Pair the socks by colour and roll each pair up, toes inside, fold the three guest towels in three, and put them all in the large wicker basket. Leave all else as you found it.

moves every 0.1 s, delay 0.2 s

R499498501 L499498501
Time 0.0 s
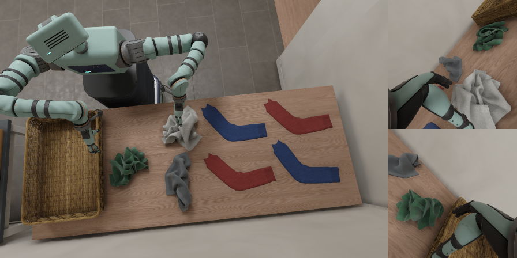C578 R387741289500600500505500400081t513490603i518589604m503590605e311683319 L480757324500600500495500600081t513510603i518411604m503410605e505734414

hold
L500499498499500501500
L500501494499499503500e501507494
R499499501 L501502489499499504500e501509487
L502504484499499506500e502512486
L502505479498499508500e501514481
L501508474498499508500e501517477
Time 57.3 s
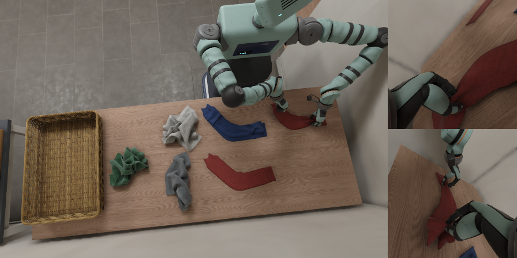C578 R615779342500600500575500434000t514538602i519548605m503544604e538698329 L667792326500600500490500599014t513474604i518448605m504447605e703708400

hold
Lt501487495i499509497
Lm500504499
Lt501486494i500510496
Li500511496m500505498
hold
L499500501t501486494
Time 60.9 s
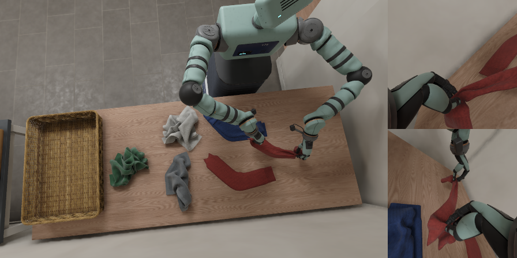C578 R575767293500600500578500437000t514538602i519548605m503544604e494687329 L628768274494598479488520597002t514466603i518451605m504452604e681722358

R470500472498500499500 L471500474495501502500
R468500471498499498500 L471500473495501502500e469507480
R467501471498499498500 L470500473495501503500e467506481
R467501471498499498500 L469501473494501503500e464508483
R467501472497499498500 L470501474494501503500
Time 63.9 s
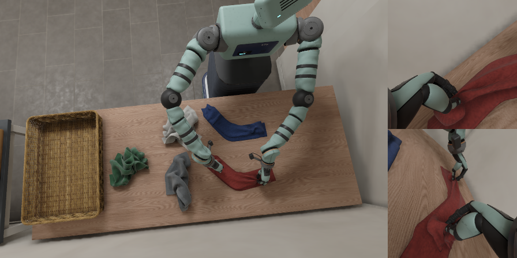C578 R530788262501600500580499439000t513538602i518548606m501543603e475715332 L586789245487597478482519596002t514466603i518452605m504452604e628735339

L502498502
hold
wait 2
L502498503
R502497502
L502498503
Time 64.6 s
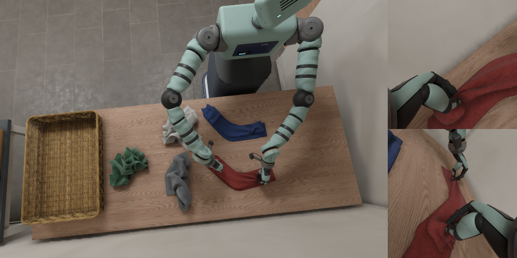C578 R530788262500600500580500439000t513538602i518548606m501543603e475716332 L586789246487597478482519596002t514466603i518452605m504452604e628735339

hold
hold
hold
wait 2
R502495501 L501493502
R503491501 L502487502499500499500
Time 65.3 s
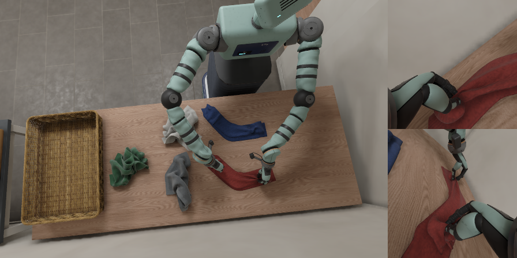C578 R530788262500600500580500439000t513538602i518548606m501543603e475715332 L586789246487597478482519596002t514466603i518452605m504452604e629735340

R504488501 L504482502
R506486501 L506479501499499499500
R508485500 L508480500498499499500
R509486499e509493495 L509483500498499498500
R511487498 L510485500498500498500
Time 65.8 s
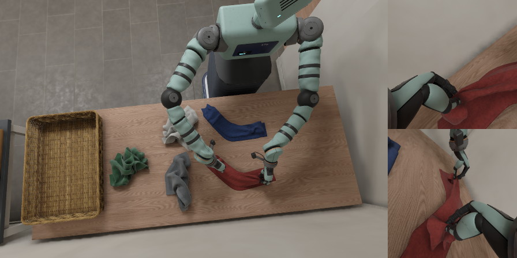C578 R533782262500600500580500439000t513538602i518548606m501543603e476712332 L588780245489596476481522596002t514466603i518452605m504452604e633732339

R512487498 L512487499498500498500
R516488498499499499500 L516490498498499497500
R519488496498499498500 L520491496498499496500
R517489496497500498500 L519493496499499497500
R514492498498500498500 L515495498499499498500
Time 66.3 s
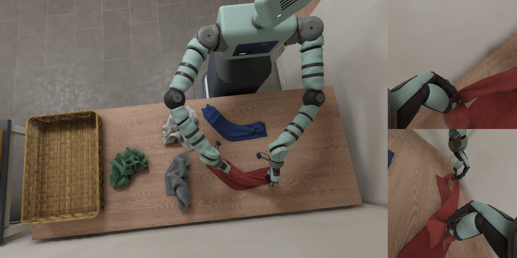C578 R540776259502600499580498440000t513538602i518548606m501543603e481709330 L596775243495596473482526595002t514466603i518452605m504452604e638730339

R507495500499500498500 L507498500
R499498501 L499502502501500499500
R494501503 L494506503502500500500
R492503503500500501500 L492509504
R492504503 L491511505502500500500
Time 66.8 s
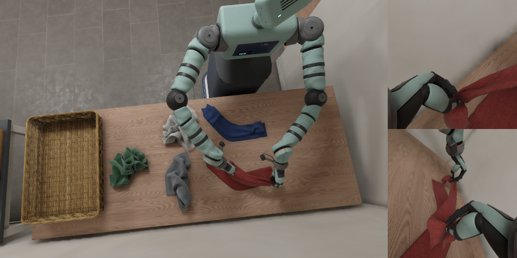C578 R543775259504600497580495440000t513538602i518548606m501543603e481709330 L599776243497596473482526595002t514466603i518452605m504452604e638730339

R492504504 L491512505503500500500
R492503504501500501500 L491510504502500501500
R492504503 L492508504501500501500
R493504503 L493506504501500500500
R493505503500500501500 L494505504501500500500
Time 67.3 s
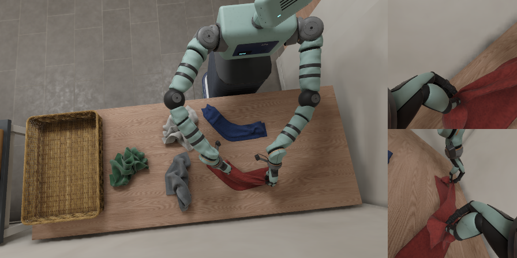C578 R538778260503600498580497440000t513538602i518548606m501543603e479711331 L593782244496597477481522596002t514466603i518452605m504452604e632733339

R494505504 L493504504501500501500
R494506504501500501500 L494505504501500501500
R494507504 L495504504
R494508504 L494503504501500501500
R494508504500500501500 L495503504
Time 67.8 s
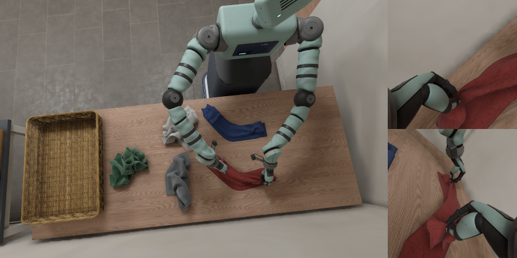C578 R534783261502600499580498440000t513538602i518548606m501543603e477713332 L589786245495598479481520596002t514466603i518452605m504452604e628734339

R494508504 L495502504
R496506504501500501500 L496501503500500501500
R497504503e503501498 L498499503
R499501502500500501500e503500498 Le497497499
hold
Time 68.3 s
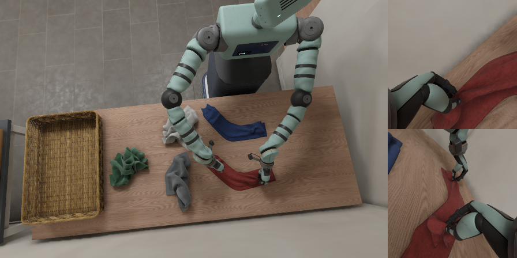C578 R530787262500600500580500440000t513538602i518548606m501543603e476715332 L586788246494598480481519596002t514466603i518452605m504452604e625735339

hold
L501499503
hold
hold
L501498502
R501499502 L501499502
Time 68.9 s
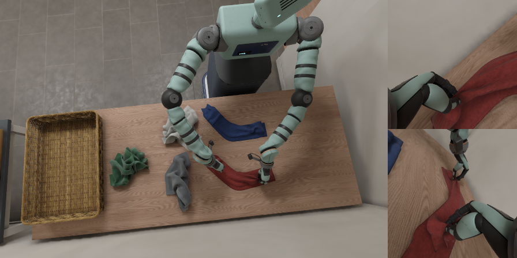C578 R530787262500600500580500440000t513538602i518548606m501543603e476715332 L587788246494598480481519596002t514466603i518452605m504452604e625734339

R501502502 L501500503501501501500
R501504502500501500500 L501502503502501502500
R501506501 L502503503502501503500
R501505501 L502502504501501503500
R501502502
R500500502t504526484i498477488m502492496 L501499503
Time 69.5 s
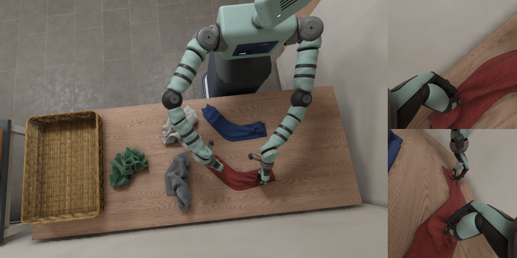C578 R531790262500600500580500439000t513538602i518548606m501543603e476717332 L587790246490598482482516597002t514466603i518452605m504452604e626735339

R499499502500501500500t502514494i498486494m502497499
R500499502t500497501i499498499m502504502 Lt501487495i499510496m500504499
R500499503t500491502i500502500m502506502 Lt500494498i499505498m499501499
R499499503t500487502i501503500m502508502 Lt499506501i499497500m499495501
R499499503500501500500t499486501i500504499m502509501 Lt499509502i500494501m500494501
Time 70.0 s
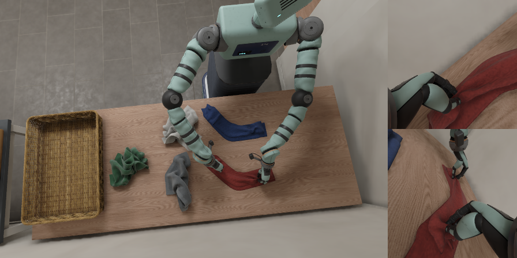C578 R530791262500600500579500439000t513537603i517549606m502545604e476717332 L587790247489598482482516597002t514466603i518452605m504452604e626735340

R499499503t499488501i500504499m501508500 Lt499511502i500493501m500493501
R499499503t499488500i500506499m501510500 Lt499512501i500491501m500493501
R498499503t500490500i500505500m500509500 L501498503t500506500i500496500m500496500
R498499504500501500500t500489500i500505501m500510501 Lt500507500i500494500m500494500
R498498504t500489500i500506501m500510500 Lt500502500i500498500m500498500
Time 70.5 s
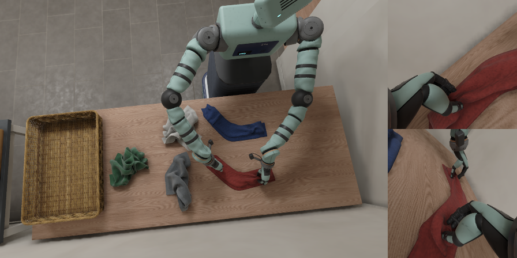C578 R529791263500600500578500438021t512522604i518555604m504556605e475716333 L587790247489598482482516597022t513478605i518443606m503443606e626735340

R498498504t500491500i500506500m500509500 Lt500507500i500493500m500493500
R498499504t500491500i500508500m500509500 Lt500503500i500497500m500497500
R498499504500501501500i500508500m499504501 Lt500507500i500493500m500493500
R498498504t501494500i500509500m499504501 Lt500503500i500498500m500498500
R498498504t501496500m499502501 Lt500507500i500495500m500495500
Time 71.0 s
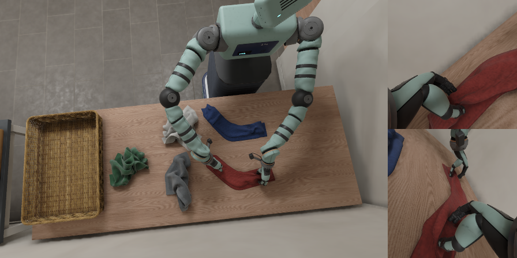C578 R527791265500600500578500437044t512509604i518563605m504569605e473715334 L587790247489598482482516597034t513484605i518437606m503437605e627735340

R498498504t501497500i500506500m499502500 L501497503
R498496504t500507500i500497500m500499499 L502495504t500506500
R497491505t500516499i500490499m500495499 L503490504t500503500
R496485505t501524497i500483498m500491499 L505484505501501499500t500500499
R497479505t501520497 L506479507t500498500
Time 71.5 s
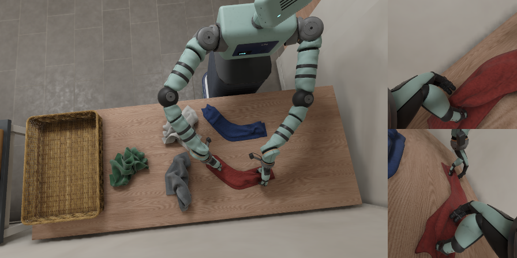C578 R526790266500600500577500437050t513508604i518569605m503571605e471713335 L587789247489598482482516597047t513491605i518432606m503432606e629735339

R497475506t500491501i500508501m500502501 L507476508500501498500
R497477506e495487504 L507478507500502498500
R497482504t499483502e497489503 L505482505
R498488503 L503488503
L502495502
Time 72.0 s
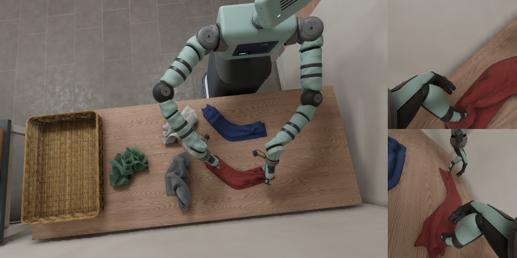C578 R523780268500600500577500437041t513514604i518567605m503568606e467706338 L590779250492598483485516598046t513490605i518431606m503431606e637731339

hold
hold
hold
B496500503
B483500512
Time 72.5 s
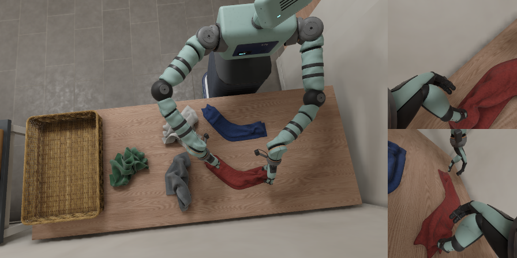C578 R523778269500600500577500437048t513509604i518569605m503569606e466705338 L590777250492598483485515598046t513490605i518431606m503431606e638731339

B468500524
L501493508 B457500532
B454500533
B460500529
B474500519
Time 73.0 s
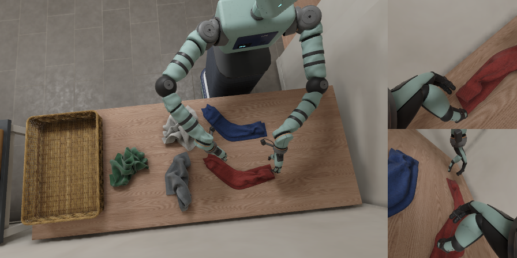C578 R535777284500600500583500444048t513509604i518569605m503569606e472704347 L604776271493598482476516596046t513490605i518431606m503431606e644731363

hold
hold
hold
hold
hold
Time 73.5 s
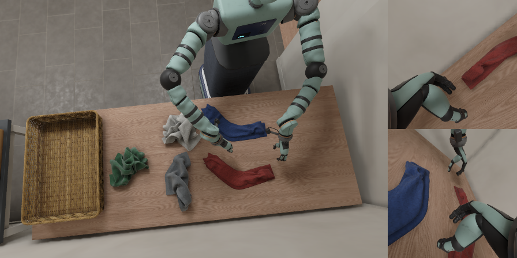C578 R539779287499600501585501447048t513509604i518569605m503569606e475706350 L608778277494598483473514595046t513490605i518431606m503431606e644731372

hold
hold
hold
hold
hold
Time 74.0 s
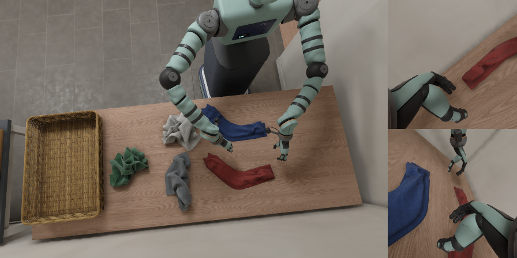C578 R539778288500600500585500447048t513509604i518569605m503569606e475705350 L608777278494598482473515595046t513490605i518431606m503431606e644731372

R498497511500501500500 L506495505500503499500
R495496522500503500500i500501500m500501500 L513492508500506499500
R493495530499504500500 L520489510501509499500
R491496537500505500500 L525487512502511498500
R490497539500506500500 L526487512502512497500
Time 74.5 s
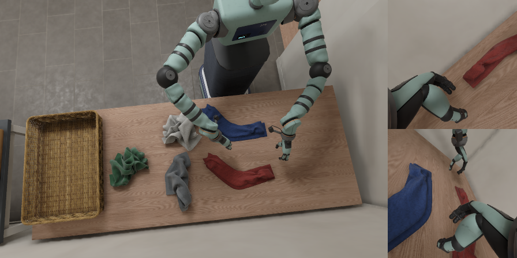C578 R537777296500600500582500443048t513509604i518570605m503570606e470700354 L613775280494598484482515597046t513490605i518431606m503431606e652730374

R490497538500505500500t500499500 L524488512501512497500
R490497537501505500500 L523489512501511498500
R491498535501505500500 L523489512502511498500
R491498532501504500500 L522489513502511498500
R492499530501504500500 L521489513501511498500
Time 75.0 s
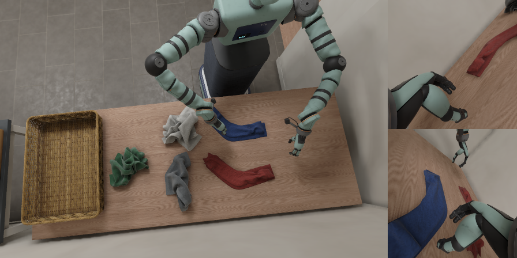C578 R531776316500600499576500435049t513508604i518570605m503570606e459695364 L626769287496599488504513599046t513490605i518431606m503431606e666726380

R493499527500504500500 L520490512501510498500
R492499524500503500500 L518491512502510498500
R493499521500503500500 L516491513502509499500
R493499518501503500500 L516491513501509500500
R494499516501502500500 L515492513501509500500
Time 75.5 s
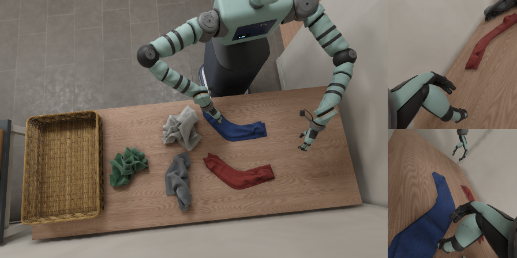C578 R526776329500600499571499430049t513508604i518570605m503570606e451695373 L637764293498600491524510597046t513490605i518431606m503431606e676723387

R495500514500502500500 L514493513502509499500
R494502513500502501500 L513493513502508499500
R494503512500502501500 L513493513502508500500e508494507
R494505512500502500500 L513493513502508500500
R495506511 L512493513501507499500
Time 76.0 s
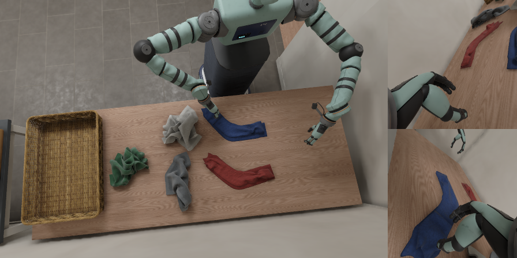C578 R522778336500600500568500427049t513508604i518570605m503570606e448695378 L644761300497600494540507591046t513490605i518431606m503431606e682721392

R495507510500502500500 L510494513501507499500
R495507510 L510495514502507499500
R496508509500501500500 L509495514502507499500
R497509507500501500500 L509495514502506499500
R497510505 L508495514502506499500
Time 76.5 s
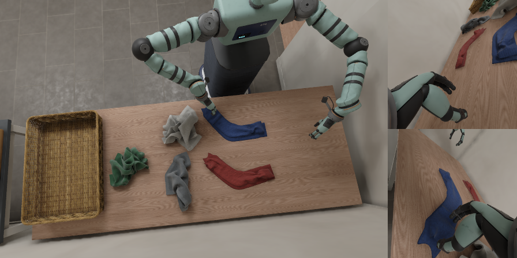C578 R520782342500600500566500425049t513508604i518570605m503570606e446697380 L650758307498600497552504585046t513490605i518431606m503431606e686719397

R496510504 L506495513502506499500
R497508503500501500500 L504496511502504499500
R498506502 L503497508501503500500
L502498505
hold
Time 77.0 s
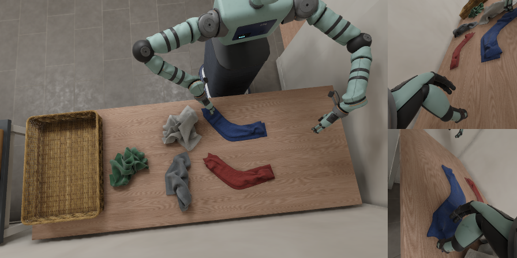C578 R518788343500600500565500424049t513508604i518570605m503570606e446700380 L653757313500600500560501580046t513490605i518431606m503431606e689718401

L500499501
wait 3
L499499501
L499499500
hold
hold
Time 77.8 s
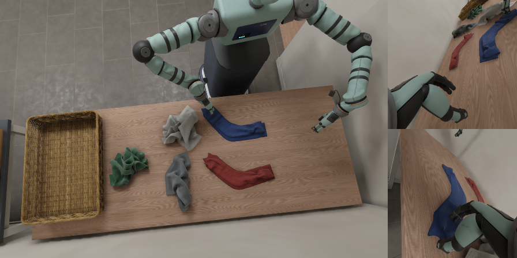C578 R518788343500600500565500424049t513508604i518570605m503570606e446700380 L653757313499600500560501580046t513490605i518431606m503431606e689718401

hold
R500501501
R500505501
R500505501
R500502501
R500501501
